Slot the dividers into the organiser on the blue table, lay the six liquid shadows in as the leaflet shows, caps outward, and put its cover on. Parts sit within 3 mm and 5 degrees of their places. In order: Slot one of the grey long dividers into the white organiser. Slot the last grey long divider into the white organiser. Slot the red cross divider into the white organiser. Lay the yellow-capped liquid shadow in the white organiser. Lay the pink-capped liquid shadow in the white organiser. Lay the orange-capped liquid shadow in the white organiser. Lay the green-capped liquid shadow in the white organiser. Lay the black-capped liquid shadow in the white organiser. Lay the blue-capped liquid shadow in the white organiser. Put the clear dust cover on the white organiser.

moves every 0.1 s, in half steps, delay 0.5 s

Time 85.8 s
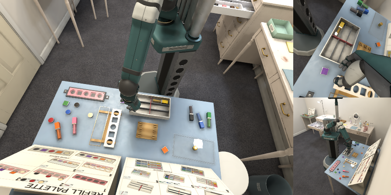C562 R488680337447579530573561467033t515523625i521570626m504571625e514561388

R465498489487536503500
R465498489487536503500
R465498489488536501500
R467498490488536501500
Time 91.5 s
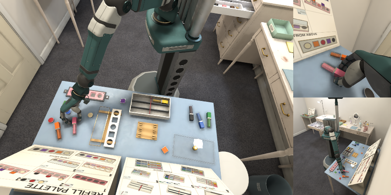C562 R422695317512588453403500474033t515523625i521571626m504572625e481583394

Rt500499499i500499499m500495500
Rm500495500
Rt500504499i499495499m499500500
Rt500510499i499493499
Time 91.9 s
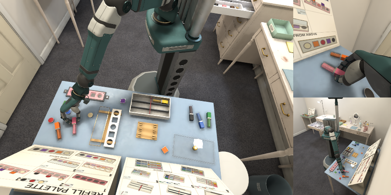C562 R422695317512588454403500474021t515529625i521564626m505566625e481583394

Rt501514497i499491498m500500499
Rt501514496i500491497m500498499
hold
Rt501512497
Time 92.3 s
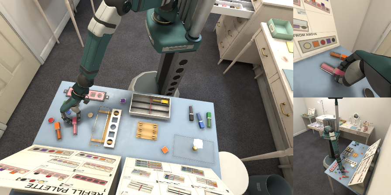C562 R422695317512588454403500474018t515528624i522562625m505560625e481583394

hold
hold
R500474500
R502446501
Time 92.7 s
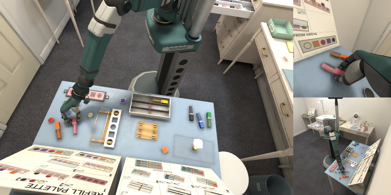C562 R422695317513588454403500474015t515531625i522561626m504561625e481583394

R513426511499506493500
R528432525499512484500t501509498i499493498m500498500
R541454534501518476500i499492498
R549478540503520472500t502511497m500498499
R553492542504522470500t502512497i499491497
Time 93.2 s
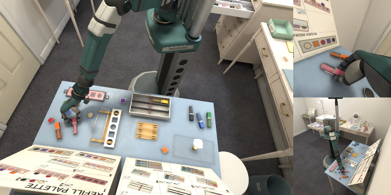C562 R422694318513588454403501474015t515530625i522560626m504561625e481582395

R554494545504524470500t502513497i499490497m500497499
R555494546504526470500
R557494547505526471500t502512497
R558494545507526472500
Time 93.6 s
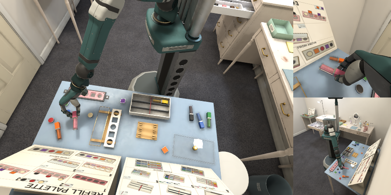C562 R427681322517586452402509482016t515530625i522561626m504562626e485569399

R556494544507526472500
R557494547509528473500
R557494547509528473500
R559492548510528476500
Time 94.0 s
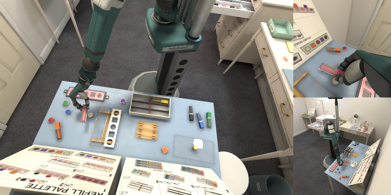C562 R438679331526582449404529499015t515530625i521560626m504561625e489561402

R559492548512528477500
R561494548513528478500
R559494548513528478500
R561492548514530480500
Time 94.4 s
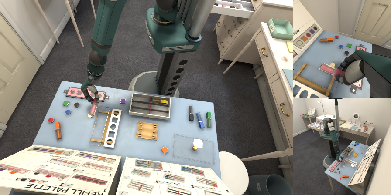C562 R449678339531579447412545515015t515530625i521560626m504561625e494554405

R562492547516530481500
R563492548518528482500
R563492549520528483500
R564492550520528483500
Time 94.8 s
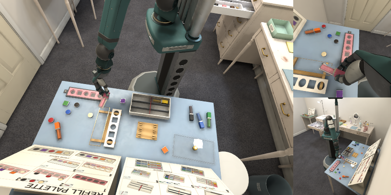C562 R462676350534577446428558538015t515530625i521560626m504561625e499548409

R566492551521530486500
R568492552522528487500
R566490551523526489500
R560492546524524492500
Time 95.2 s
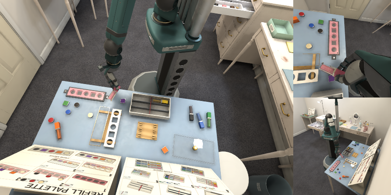C562 R475675359533578447446562557015t515530625i521560626m504561625e505543412

R553492542523520494500
R541494534518514496500
R531494527514510498500
R517498515t502510497m501498499
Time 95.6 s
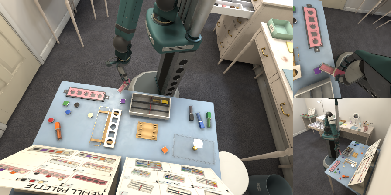C562 R488673370530582451466557575015t515530625i521560626m504561625e511539415

Rt502508498i499492497m501499499
R497500501501500498500m500499499
hold
Rt502509498
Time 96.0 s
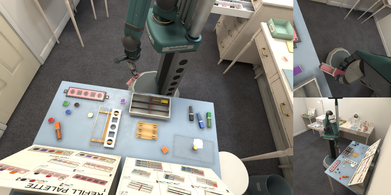C562 R500672378528587459481547586015t515530625i521560626m504561625e516536416

R500500500500500500500 B499500501
B491500504
B477500509
B461500515
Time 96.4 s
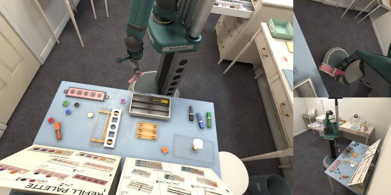C562 R502672380527588462483543588016t515530625i521560626m504561625e516536416

R508498502 B449499519
B443499522
B444499521
B451499519
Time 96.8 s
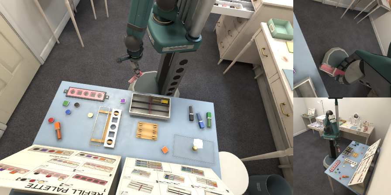C562 R503672380528588462483543588016t515530625i521560626m504561625e518536416

B463500515
B479500508
hold
hold
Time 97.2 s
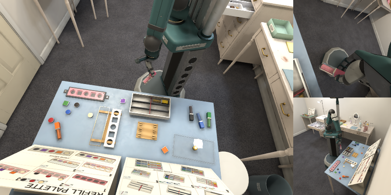C562 R522672382529588464479543588016t515530625i521560626m504561625e538536419

hold
hold
hold
hold
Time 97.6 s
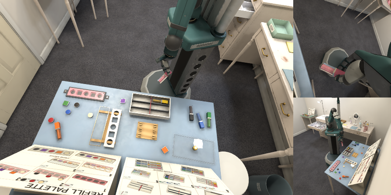C562 R545672386531588465474543586016t515530625i521560626m504561625e555536422

R498500495
R494498472504506500500
R488498445511512501500
R483498413517518502500
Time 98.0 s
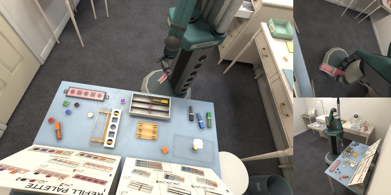C562 R544672385531588465474543586016t515530625i521560626m504561625e555536422

R479498395521522504500
R476496387522524505500
R475496389521524506500t501511497i500491497m500499500
R477496399519522507500t502512497i500490497
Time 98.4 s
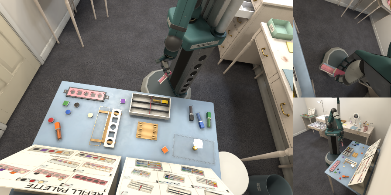C562 R544672385531588465475543587016t515530625i521560626m504561625e555537421

R481498412516520508500
R484498429513516506500
R487498446509510504500
R492498471504506502500
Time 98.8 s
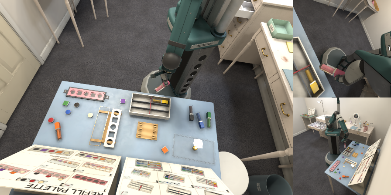C562 R540671367525593473486531594016t515530625i521560626m504561625e552547407

Rt502509498i499492497
hold
R499500502
Rm500499500
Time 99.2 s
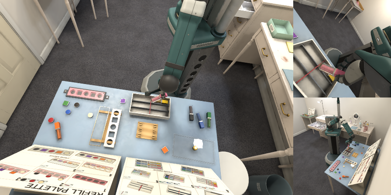C562 R536671347517597483500517599016t515530625i521560626m504562625e550562395

hold
R500500500500500500500 B496500500
B487500500
B479500500
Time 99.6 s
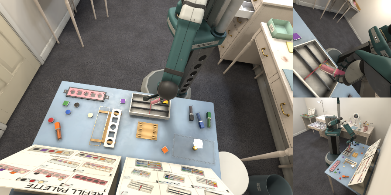C562 R534671342515598486503514599016t515530625i521560626m504562625e550565392

B480500500
hold
hold
hold
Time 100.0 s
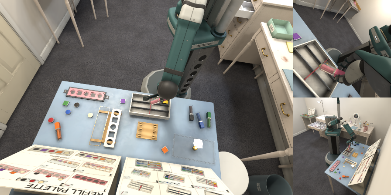C562 R534671342516598486503514599016t515530625i521560626m504562625e550565392

hold
hold
hold
hold
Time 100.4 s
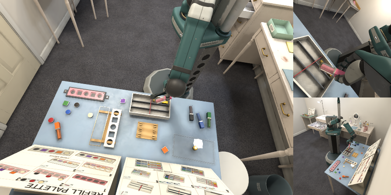C562 R542671345515598486503514599016t515530625i521560626m504562626e557566394

hold
R496502476505506503500
R491504451511512505500
R489508436513514506500
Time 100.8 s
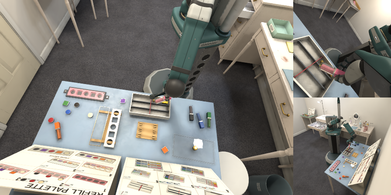C562 R541671345515598486503514599016t515530625i521560626m504562626e556566394

R489506441510514507500t502510497i500491497
R493504456508510506500t502511497
R495502470504508504500t502512497i499490497m500498499
R496502485
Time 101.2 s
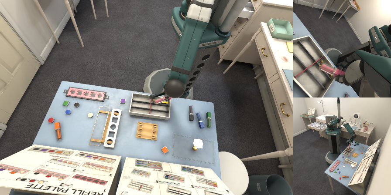C562 R540671343515598487505513599016t515530625i521560626m504562626e556567393

Rt502510497i499491497
R500500500500500500500t502509498i500492497m500499500
hold
R500500500
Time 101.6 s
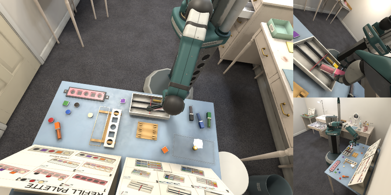C562 R538672332509599494513505599016t515530625i522560626m504562626e555584386

hold
hold
R499516502
R500534500
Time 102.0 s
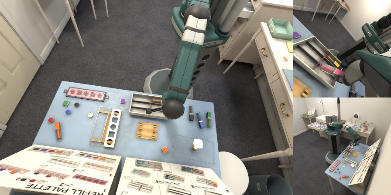C562 R537672330508600494515504599016t515530625i521560626m504561625e555588385

R502544501
R500542500
R502540501
R500536500
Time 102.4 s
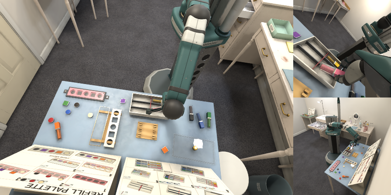C562 R537672330508600495515504599016t515530625i522560626m504562626e555588385

R500530500
R500522500
R500512500
R500504500t502507498i499495498
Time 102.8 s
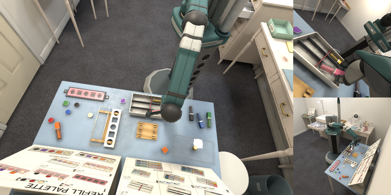C562 R538680330508600495515504599016t515530625i522560626m504562626e555593384

Rt501502500i500498500m500499500
Rt500499500i500501500m500501500
Rt500496500i500503500m500503500
Rt500495500i500505500m500506500
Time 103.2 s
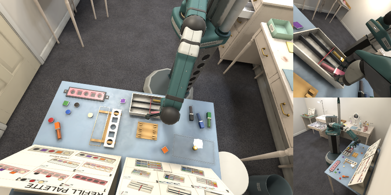C562 R538687330508600495515504599016t515530625i522560625m504562626e555598383

Rt500494500i500508500m500506500
Ri500505500
Rt501500500
hold
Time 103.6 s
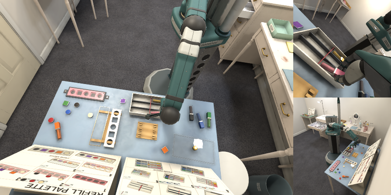C562 R538687330508600495515504599018t515529625i522561626m504563626e555598383

hold
R490482515496498498500
R479466532491496496500t500498500i499503500m500502500
R459466560480492490500
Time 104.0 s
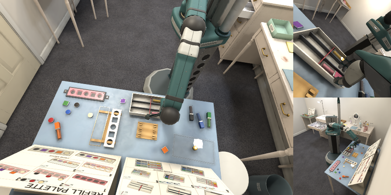C562 R538687330508600495515504599030t514523625i522568626m504569626e555598383

R446484585474488489500i500502500
R436492600470486489500
R437494603470486494500
R440496602470488496500
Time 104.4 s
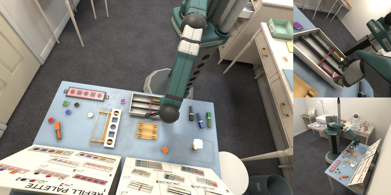C562 R537685331509599493514506599029t515525625i522568626m504569626e554596383

R443498601471488499500
R443498599472488502500
R443496597473488504500
R443496595476490508500
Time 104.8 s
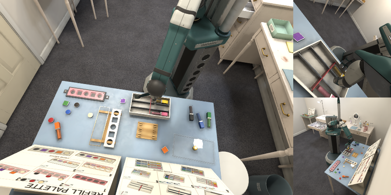C562 R525681348517595475506524597033t515523625i521571626m504571626e548571394

R443496595477490511500
R443498595478490513500
R444498593480492517500
R448498586483494516500
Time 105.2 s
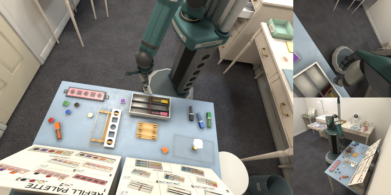C562 R514681366519589459499542591033t515523625i521571626m504571626e541555410

R454498573487494516500
R464498558491494513500
R471498544495496511500
R482498527
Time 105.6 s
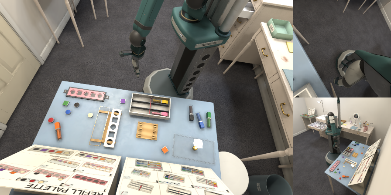C562 R502680386517582446489556582033t515523625i521571626m504571626e536547425

R492500512499500502500
hold
hold
B501500500
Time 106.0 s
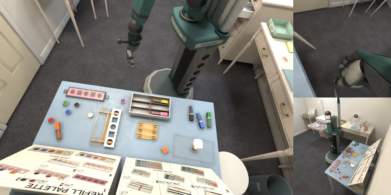C562 R492679402510578439477562575033t515523625i521571626m504571626e533543435

B508500497
B522500492
B538500486
B551499481
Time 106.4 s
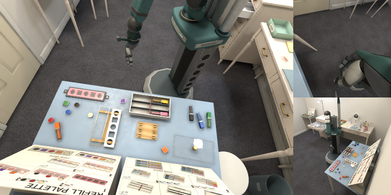C562 R490679404509578438476562575033t515523625i521571626m504571626e532543437

R498502499 B558499478
R500500500 B560499478
B556499480
B546499482
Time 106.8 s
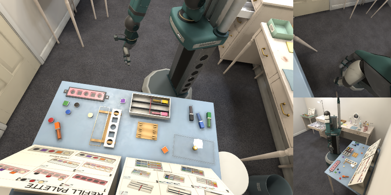C562 R485679404508578438477562575033t515523625i521571626m504571626e528543437

B532499488
B517500495
hold
hold
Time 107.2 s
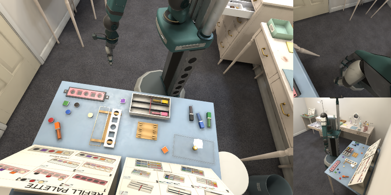C562 R462679404505578438481562576033t515523625i521571626m504571626e505543434

hold
hold
R492500485498492504500
R483500467498484508500
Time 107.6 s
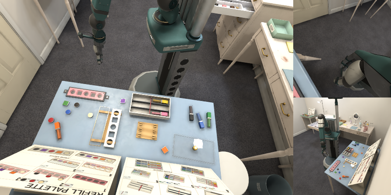C562 R445679405503578438484562577033t515523625i521571626m504571626e490543433

R474500449497474510500
R468498439496470512500
R467498432497468514500
R466498429496468516500
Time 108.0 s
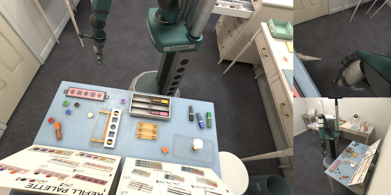C562 R445679405503578438484562577033t515523625i521571626m504571626e490543433

R466500429496468516500
R464500428495468518500
R465498427495468518500
R465498427497468519500
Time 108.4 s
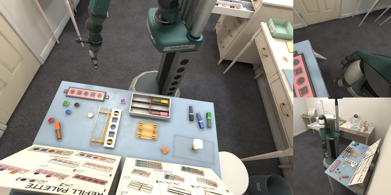C562 R440679394509577437465561571033t515523625i521571626m504571626e489545429

R465498427497468519500
R464498424497468519500
R464498424497470519500
R464498424497470519500
